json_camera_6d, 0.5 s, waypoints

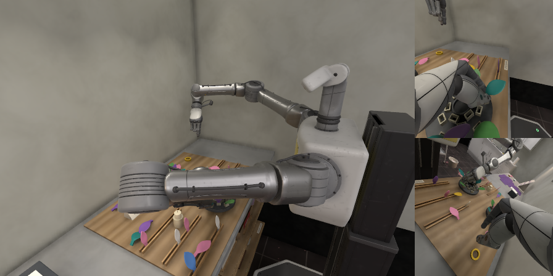R -54 -29 1231, 3 92 38, -15 38 -91, 10, tips 15 32 134, 16 68 135, 7 48 80, -11 44 71. L 106 233 923, 63 68 38, 9 42 -90, 0, tips 16 -38 135, 17 -62 136, 7 -47 73, -11 -45 64. Base. Camera 641, -3 -92 -38
{"right": {"position": [-0.054, -0.029, 1.231], "rotation": [0.988, 0.027, -0.149, -0.148, 0.384, -0.911], "gripper": 0.010, "thumb": [0.015, 0.032, 0.134], "index": [0.016, 0.068, 0.135], "middle": [0.007, 0.048, 0.080], "ring": [-0.011, 0.044, 0.071]}, "left": {"position": [0.106, 0.233, 0.923], "rotation": [0.774, -0.600, -0.203, 0.091, 0.422, -0.902], "gripper": 0.000, "thumb": [0.016, -0.038, 0.135], "index": [0.017, -0.062, 0.136], "middle": [0.007, -0.047, 0.073], "ring": [-0.011, -0.045, 0.064]}, "base": [0.000, 0.000, 0.000]}

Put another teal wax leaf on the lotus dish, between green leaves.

{"right": {"position": [-0.054, -0.029, 1.231], "rotation": [0.988, 0.027, -0.149, -0.148, 0.384, -0.911], "gripper": 0.010, "thumb": [0.016, 0.032, 0.134], "index": [0.016, 0.069, 0.135], "middle": [0.007, 0.047, 0.080], "ring": [-0.011, 0.044, 0.071]}, "left": {"position": [0.106, 0.247, 0.928], "rotation": [0.763, -0.615, -0.199, 0.130, 0.448, -0.884], "gripper": 0.000, "thumb": [0.017, -0.045, 0.133], "index": [0.018, -0.055, 0.134], "middle": [0.007, -0.047, 0.072], "ring": [-0.011, -0.045, 0.064]}, "base": [0.000, 0.000, 0.000]}
